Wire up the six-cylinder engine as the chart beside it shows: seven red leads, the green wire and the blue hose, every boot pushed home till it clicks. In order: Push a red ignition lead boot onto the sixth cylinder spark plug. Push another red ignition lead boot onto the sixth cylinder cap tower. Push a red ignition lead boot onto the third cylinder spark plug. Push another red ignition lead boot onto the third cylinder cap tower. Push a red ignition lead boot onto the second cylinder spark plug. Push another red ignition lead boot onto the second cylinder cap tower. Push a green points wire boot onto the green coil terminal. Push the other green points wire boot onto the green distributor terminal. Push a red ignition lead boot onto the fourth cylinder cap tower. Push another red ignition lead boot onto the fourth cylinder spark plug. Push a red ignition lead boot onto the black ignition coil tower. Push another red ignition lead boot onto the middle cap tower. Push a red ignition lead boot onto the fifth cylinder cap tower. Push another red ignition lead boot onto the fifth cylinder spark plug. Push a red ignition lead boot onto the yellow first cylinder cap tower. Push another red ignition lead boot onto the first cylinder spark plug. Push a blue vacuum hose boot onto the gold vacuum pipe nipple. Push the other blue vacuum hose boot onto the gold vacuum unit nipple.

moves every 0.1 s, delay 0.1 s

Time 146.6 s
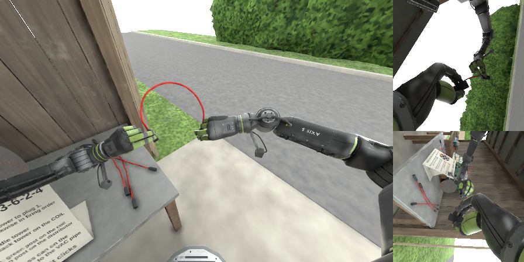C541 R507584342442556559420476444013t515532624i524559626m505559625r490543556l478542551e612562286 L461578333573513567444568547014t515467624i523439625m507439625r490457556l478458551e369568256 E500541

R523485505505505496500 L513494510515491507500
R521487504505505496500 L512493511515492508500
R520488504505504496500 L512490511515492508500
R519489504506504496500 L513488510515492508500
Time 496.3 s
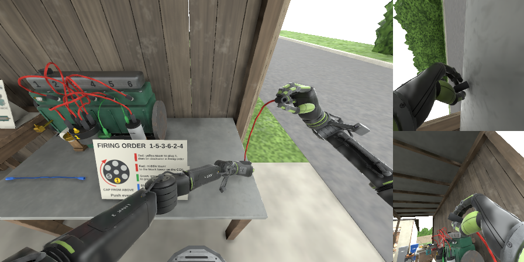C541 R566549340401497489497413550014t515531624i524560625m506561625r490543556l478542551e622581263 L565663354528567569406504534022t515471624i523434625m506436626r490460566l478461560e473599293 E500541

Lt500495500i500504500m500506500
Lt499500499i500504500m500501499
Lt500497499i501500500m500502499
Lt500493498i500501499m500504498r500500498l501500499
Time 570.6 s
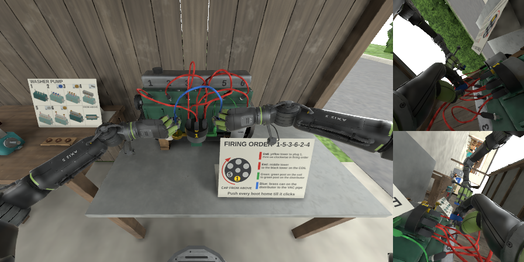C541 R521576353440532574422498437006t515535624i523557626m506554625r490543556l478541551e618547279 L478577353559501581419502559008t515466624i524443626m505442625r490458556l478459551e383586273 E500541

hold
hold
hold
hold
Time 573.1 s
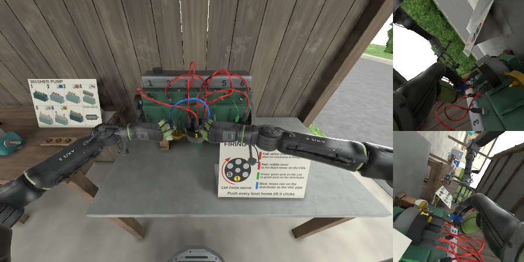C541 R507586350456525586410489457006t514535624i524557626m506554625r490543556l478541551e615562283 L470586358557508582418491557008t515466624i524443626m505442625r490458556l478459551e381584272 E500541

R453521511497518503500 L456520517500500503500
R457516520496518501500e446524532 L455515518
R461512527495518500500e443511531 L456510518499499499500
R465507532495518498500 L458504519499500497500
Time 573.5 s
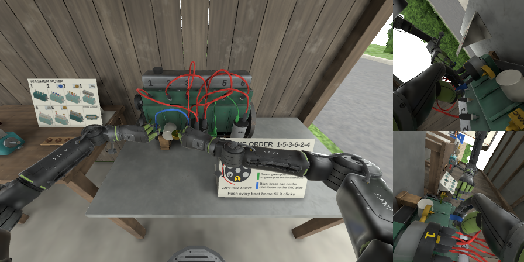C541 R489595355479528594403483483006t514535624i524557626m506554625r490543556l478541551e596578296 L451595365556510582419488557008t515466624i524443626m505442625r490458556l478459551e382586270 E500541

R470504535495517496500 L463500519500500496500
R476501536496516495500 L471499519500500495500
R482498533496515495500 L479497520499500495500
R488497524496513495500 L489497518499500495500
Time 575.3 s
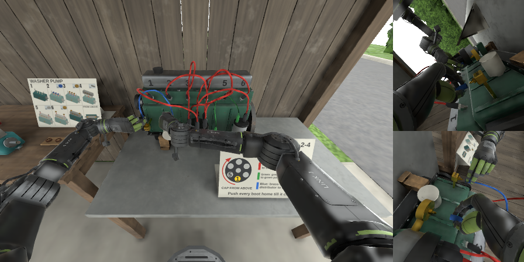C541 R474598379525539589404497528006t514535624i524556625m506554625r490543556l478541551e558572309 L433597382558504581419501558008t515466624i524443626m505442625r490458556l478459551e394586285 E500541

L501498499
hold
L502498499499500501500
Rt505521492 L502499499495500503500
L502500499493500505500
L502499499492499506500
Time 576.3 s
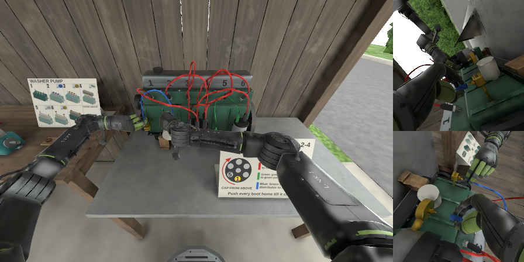C541 R474598379525539589404497528006t514535624i524556625m506554625r490543556l478541551e558572310 L433598383557518580418500558008t515466624i524443626m505442625r490458556l478459551e392583286 E500541

L501503498
L501502498
R501499498 L501502499
L501503499
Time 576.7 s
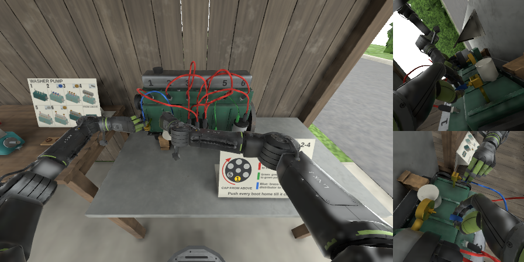C541 R474598379525539589404497528006t514535624i524556625m506554625r490543556l478541551e558572309 L433600383557518580418500558008t515466624i524443626m505442625r490458556l478459551e393583286 E500541

hold
L501498499
hold
hold
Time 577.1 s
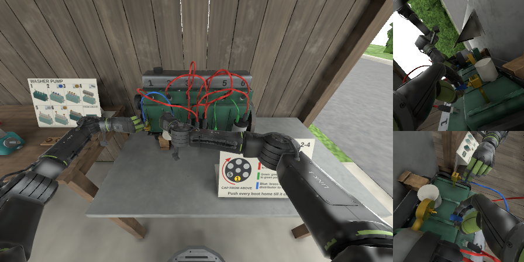C541 R474598379525539589404497528006t514535624i524556625m506554625r490543556l478541551e558572310 L433600383557518580418500558008t515466624i524443626m505442625r490458556l478459551e393583286 E500541

hold
hold
R501498499
Lt503475489i497514494m500510495
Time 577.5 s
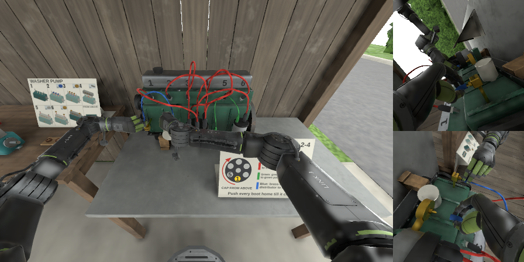C541 R474598379525539589404497528006t514535624i524556625m506554625r490543556l478541551e558572310 L433600383557518580418500558008t515466624i524443626m505442625r490458556l478459551e393583286 E500541

L500501499t504472487i497515493m500512494
L500503499t504471487i497516493
L500505499
L500506500i496515494m500513494
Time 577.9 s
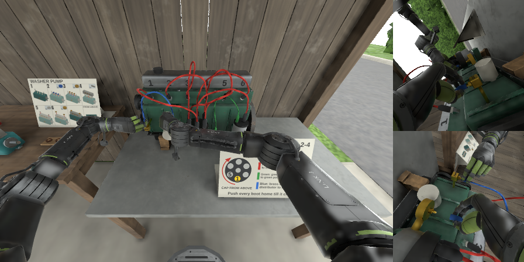C541 R474598379525539589404497528006t514535624i524556625m506554625r490543556l478541551e558572310 L433601383557518580419500558007t514465624i526444625m506442625r490458556l478459551e393584287 E500541

L499508500
Rt506521492i496484493m499493497 L498509501
L498511501
L498512501
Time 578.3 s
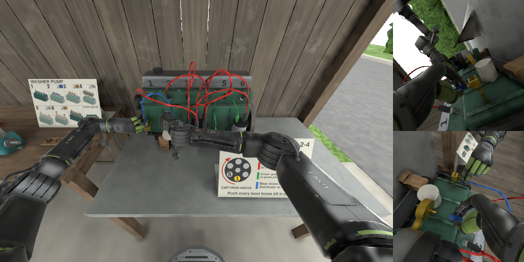C541 R474597380525539589404497528006t515535624i523557625m506554625r490543556l478541551e558572310 L433601384558517580419501558007t513465624i525444625m507441625r490458556l478459551e394584288 E500541

L497513501t508472488m498515493
L497514502t506472487
L497514502
L497512501
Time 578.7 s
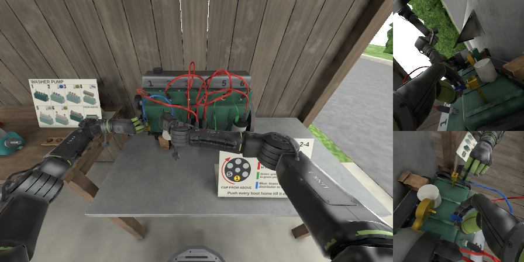C541 R474597380525539589404497528006t515534624i522557625m506554625r490543556l478541551e557572311 L433603384558517580419501558007t511464623i525444625m504441625r490458556l478459551e395584289 E500541

Rt504521492i498484493 L498506501
L499503500
L500500500
L500498500
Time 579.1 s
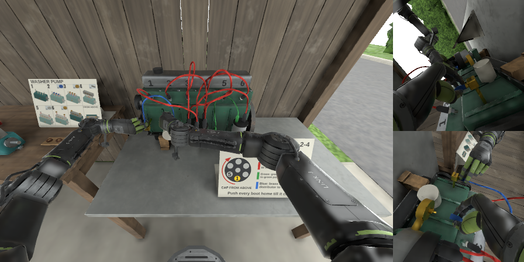C541 R474598380525539589404497528006t515534624i522557625m506554625r490543556l478541551e558572310 L433603383558517580419501558007t511464623i525444626m504441625r490458556l478459551e394584288 E500541

L500498500
hold
Rt503521492
hold
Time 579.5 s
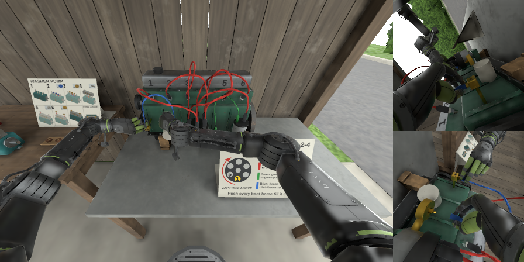C541 R474598379525539589404497528006t515534624i522557625m506554625r490543556l478541551e558572310 L433602383557518580419501558007t512464624i526444626m504441625r490458556l478459551e394584287 E500541

Lt503478491i496512495m501511495
L500499498t501492498i499504499m501504499
Lt500501500i500499500m500499500
L500498497t500503500i501497500m499497500
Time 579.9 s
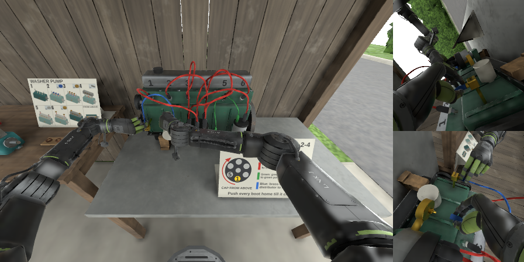C541 R474598379525539589404497528006t514535624i522557625m506554625r490543556l478541551e558572310 L433602383557518580419501558009t512465624i525443626m504441626r490458556l478459551e394584287 E500541

L499498495t500504500i500495500m499495500
L493496487t502516500i500482499m500483499r500500503l500500503
L486493477t502526501i499474500m501475500r500501504l500501503
L478490466t502523500i499476499m502478500r500502507l501502506
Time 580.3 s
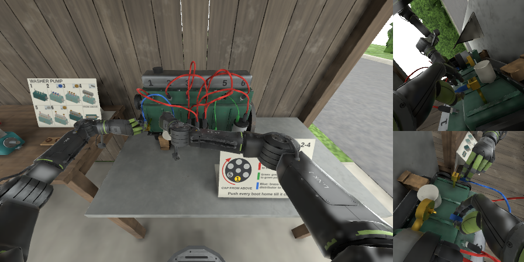C541 R474598379525539588404497528006t514535624i522557625m506554625r490543556l478541551e558572309 L430602379557519580418500558032t513476624i526430626m504428625r490458558l478459553e391584283 E500541

R501499498 L474489459i498487500m502488500r500500504
R501501496 L476489458r500500503l500500503
R501503495500501501500 L482489462499500499500i499499500r500500502l500500502
R502508495499502503500t502521492 L491492471m501500500
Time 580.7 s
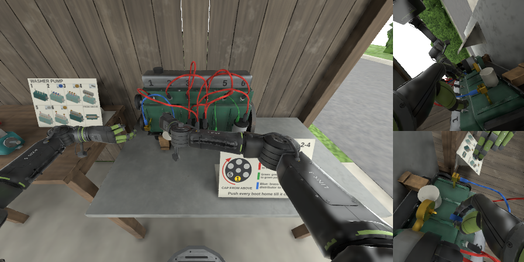C541 R475598379525539589404497528006t514535624i522557625m506554625r490543556l478541551e559573310 L420598363556519580418500557068t515494624i524412626m506412625r490459563l478460558e379582268 E500541

R502512497498502505500 L498496480501501500500r500500502
R504512503 L501498489r500500502l500500501
R504508508500501502500 Lr500501501
R503504505 L501499499r500501501
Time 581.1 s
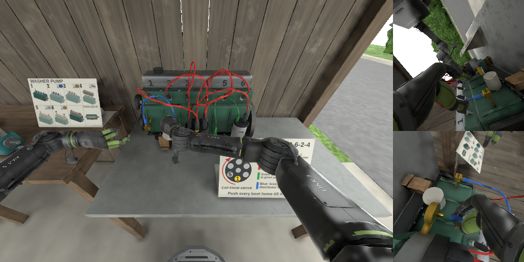C541 R475603379525542587405493531006t513535624i522557625m506554625r490543556l478541551e559577309 L418596356557518580418500558068t514495624i524412625m506412625r490459566l478461559e374579259 E500541

hold
hold
hold
R501499499
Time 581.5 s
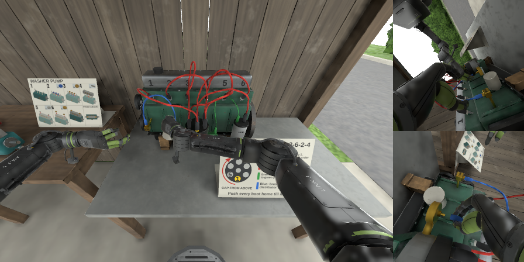C541 R476604380525542587405492531006t513535624i522557625m506554625r490543556l478541551e559577308 L418596356557518580418500558068t515495624i524412625m507412625r490460566l478461559e374579259 E500541

R501500499501500501500
R501503499501500502500
R502504499502501503500
R502504499503502503500
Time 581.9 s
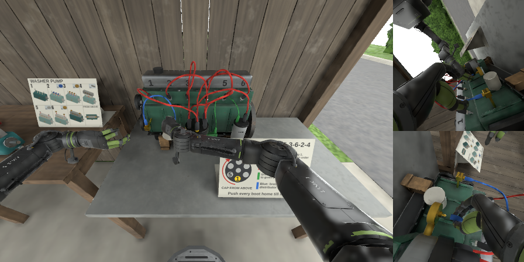C541 R476605380525542587406490531006t513535624i522557625m506554625r490543556l478541551e559579308 L418596356557518580418501558068t515495624i524412625m507412625r490460566l478461559e374579259 E500541

R502504498
R501504498501500501500
R501503499
R501503500
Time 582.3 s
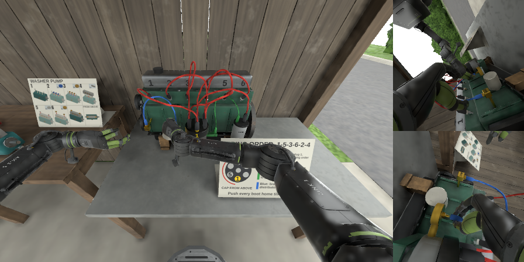C541 R476607380525540588406487532006t513535624i522557625m506554625r490543556l478541551e559582307 L418596356557518580418501558068t515495624i524412625m507412625r490460566l478461559e374579259 E500541

R501503499
R501503499
R501499499t505520493i498485494m500491496
hold
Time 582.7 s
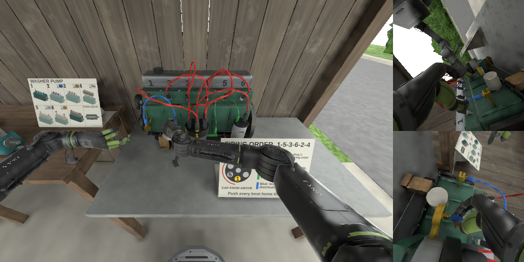C541 R476608380525540588406487532006t512535624i522557625m506555626r490543556l478541551e559583307 L418596356557518580418500558068t515495624i524412625m507412625r490460566l478461559e374579259 E500541

hold
hold
hold
hold
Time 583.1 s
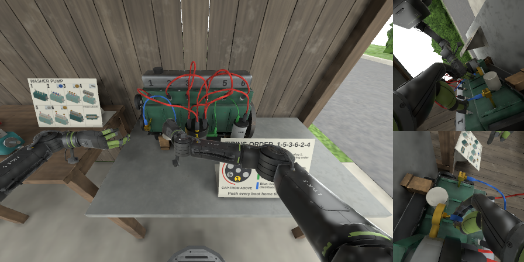C541 R476608380525540588406487532006t513535624i522557625m506555626r490543556l478541551e559582307 L418596356557518580418501558068t515495624i524412625m507412625r490460566l478461559e374579259 E500541

R502501498
R502503498
R503505498t505521492i498484493m499490494
R503507498
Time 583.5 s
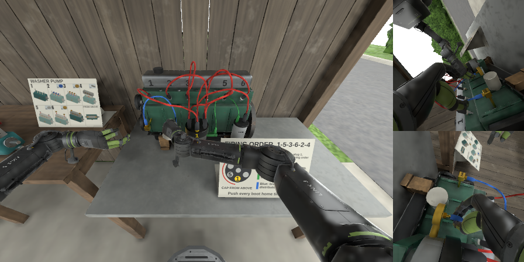C541 R476608380525540588406487532006t513535624i522557625m506555626r490543556l478541551e559583307 L418596356557518580418500558068t515495624i524412625m507412625r490460566l478461559e374579259 E500541

R503506499
R503506500
R503508499
R504509499
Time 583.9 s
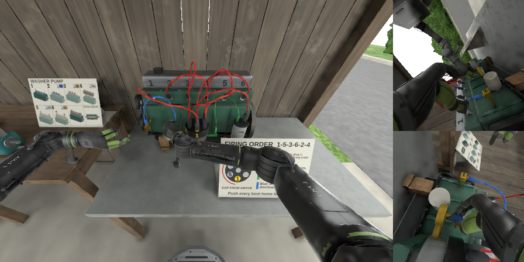C541 R476610380525539589406487532005t512536624i523556625m506554625r490543556l478541551e559584306 L418596356557518580418500558068t515495624i524412625m507412625r490460566l478461559e374579259 E500541

R504510499
R504510499t508518494i497484493m500494497
R504509498
hold
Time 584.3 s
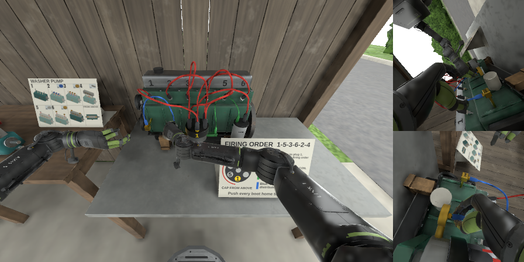C541 R476611380525539589406486532000t511539622i523557625m506552624r490543556l478541551e559585306 L418596356557518580418501558068t515495624i524412625m507412625r490460566l478461559e374579259 E500541

R503504498t509515494i497482492m499493497
R502501498
R502498498t506519492i497487495m499491495
R501496497
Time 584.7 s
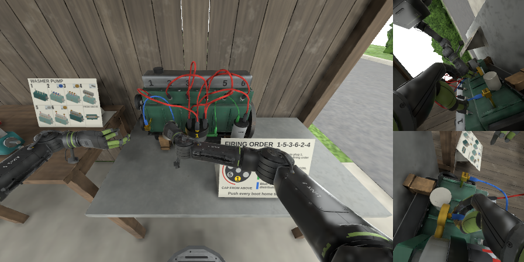C541 R476611380525540588406487532000t513539623i527556625m506551624r490543556l478541551e559585306 L418597356557518580418501558068t515495624i524412625m507412625r490460566l478461559e374579259 E500541

hold
hold
hold
hold
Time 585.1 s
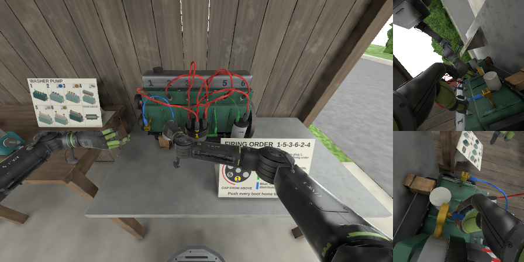C541 R476610380525540588406487533000t513541622i525557626m505550623r490543556l478541551e559584306 L418596356557518580418500558068t515495624i524412625m507412625r490460566l478461559e374579259 E500541

R501498499
hold
hold
hold
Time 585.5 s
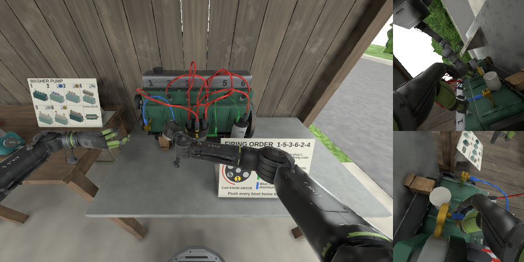C541 R477610380525540588406487532000t513541622i525557626m505550623r490543556l478541551e559584306 L418596356557518580418500558068t515495624i524412625m507412625r490460566l478461559e374579259 E500541

R501499499
hold
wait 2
Rt504517493i496487495
Rt503510497i497492497m500499499r500500502l500500501
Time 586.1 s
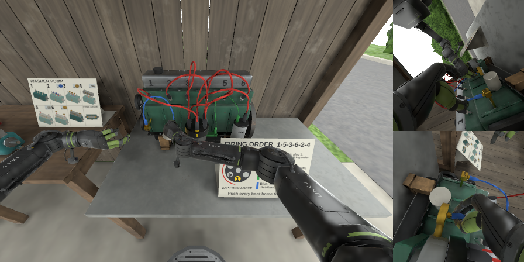C541 R477611380525540588406487532000t513541622i525557625m505550623r490543556l478541551e559584306 L418596356557518580418501558068t515495624i524412625m507412625r490460566l478461559e374579259 E500541

Rt502497501i499501499m501508501r500499504l500499503
Rt502489502i500507500m501514502r500499505l501498507
Rt502487502i500508500m501514502r500499504l501498506
Rt502489501
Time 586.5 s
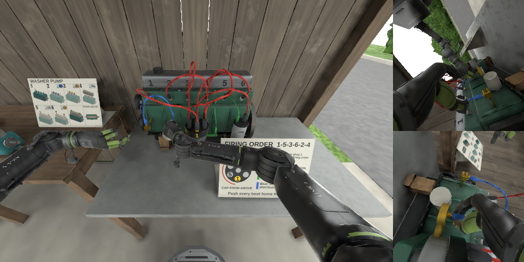C541 R477611380525540588406487532011t514535624i524561625m506561625r490542561l479540556e559584306 L418596356557518580418501558068t515495624i524412625m507412625r490460566l478461559e374579259 E500541

Rt500496500i500502500m500503500r500500502l500500502
Rm500499500r500500502
Rt500501500m500499500r500500502
hold
Rr500499501
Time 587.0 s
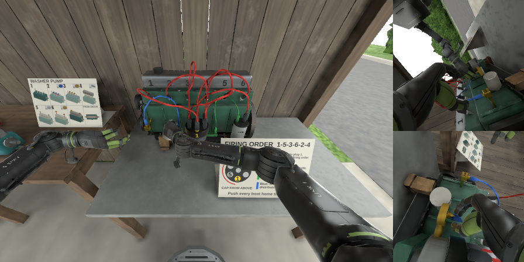C541 R476611380525540588406487532022t515528624i524565625m506565625r490541564l478539559e559584306 L418596356557518580418501558068t515495624i524412625m507412625r490460566l478461559e374579259 E500541

Rr500499501
R501498498501500499500
R500498496505499496500r500500501
R499498495509499493500
R499499495511499491500
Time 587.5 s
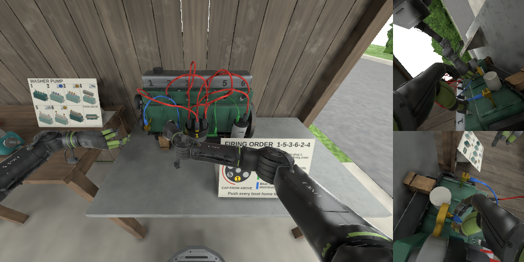C541 R476610380526535590405490531021t515529624i524565625m507565625r490540566l478539559e559584306 L418596356557518580418501558068t515495624i524412625m507412625r490460566l478461559e374579259 E500541

R499499495511498490500
R500499496510498490500
R500499496509498491500
R500499497506499495500
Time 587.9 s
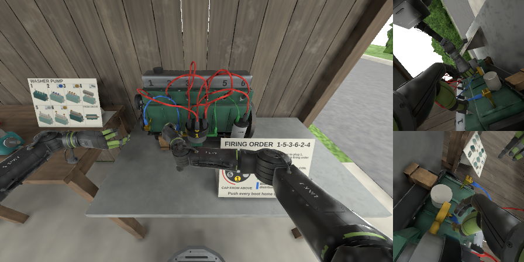C541 R476609378527516595404499528021t515529624i524565625m507565625r490540566l478539559e558585306 L418596356557518580418501558068t515495624i524412625m507412625r490460566l478461559e374579259 E500541

hold
R501499499
hold
R501498500498500500500t500497500i500503500m500503500
R502498501493501501500
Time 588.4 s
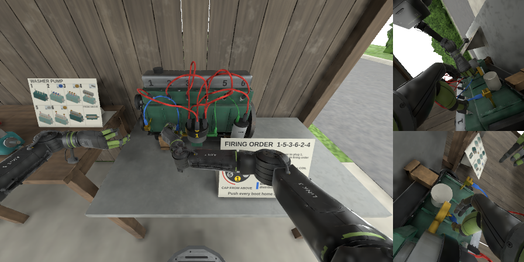C541 R475609378527512595404501527021t515529624i524565625m507565625r490540566l478539559e557586305 L418596356557518580418501558068t515495624i524412625m507412625r490460566l478461559e374579259 E500541

R502497502487503502500i500502500
R502496503485503503500
R501496503484503503500e495484506
R502496503484503503500
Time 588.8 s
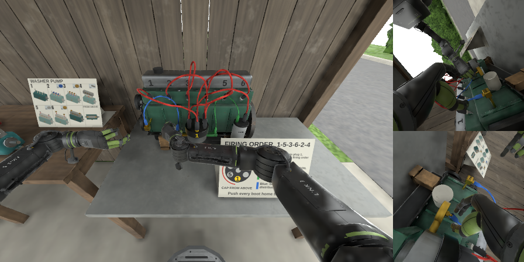C541 R476609379529528591405503530027t515526624i524568625m507568625r490540566l478539559e557582307 L418596356557518580418501558068t515495624i524412625m507412625r490460566l478461559e374579259 E500541

R501496503485503503500
R502496503485503502500
R502496503484503502500
R502496503484503503500
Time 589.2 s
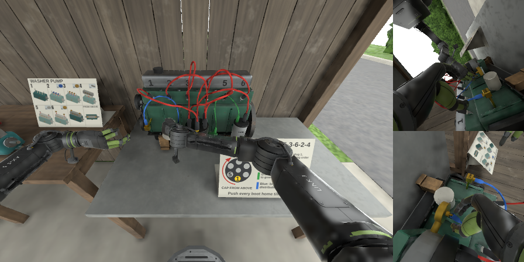C541 R476609381532549581406507533027t515526624i524568625m507568625r490540566l478539559e555576309 L418596356557518580418501558068t515495624i524412625m507412625r490460566l478461559e374579259 E500541

R501497503486503503500
R501498501492501502500
hold
R502499499500500500500
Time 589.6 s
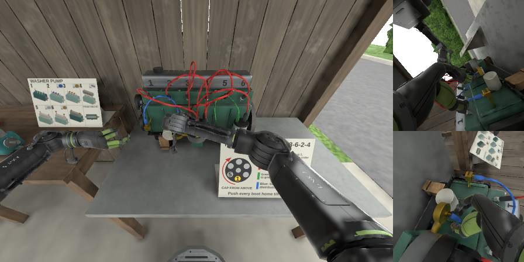C541 R476609382532565569407510535027t515526624i524568625m507568625r490540566l478539559e552572310 L418596356557518580418501558068t515495624i524412625m507412625r490460566l478461559e374579259 E500541

hold
Rt500505500i500495500m500495500
R501498499
Ri500495500m500495500
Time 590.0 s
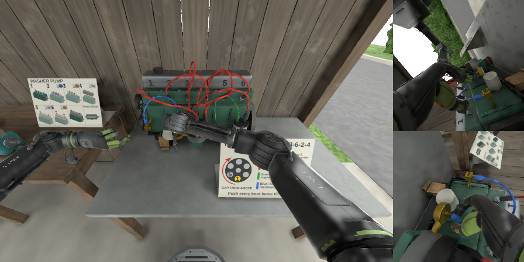C541 R477609382532565569407510535022t515528624i524565625m507565625r490540566l478539559e552572310 L418596356557518580418500558068t515495624i524412625m507412625r490460566l478461559e374579259 E500541

Rt500504500i500495500m500495500
Ri500495500m500495500
Rt500503500i500494500m500495500
Rt500499500i500499500m500495500
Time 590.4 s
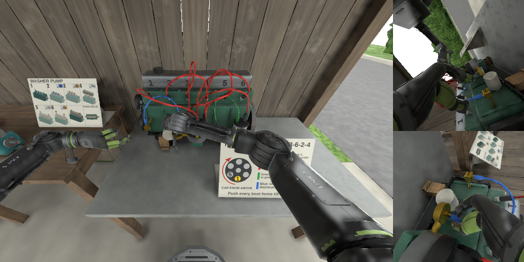C541 R477609382532565569407510535013t515532624i524560626m507559626r490540566l478539559e552572310 L418596356557518580418500558068t515495624i524412625m507412625r490460566l478461559e374579259 E500541

Rt500502499i499498499m500499499
Rt500505499i499497499m500499499r500500498l501500498
Rr500500497
Rt500505499l501500497
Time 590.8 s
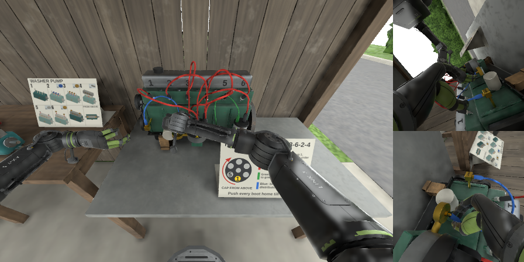C541 R477609382532565569407510535012t515532624i524559626m507558625r490540565l479539558e552572310 L418596356557518580418501558068t515495624i524412625m507412625r490460566l478461559e374579259 E500541

Rm500498499r500500497
Rl500501498
Rr500501498
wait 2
Rt500506499i499496499m499497499
R501499498501500500500t501513496i499492497m499494497r500500499
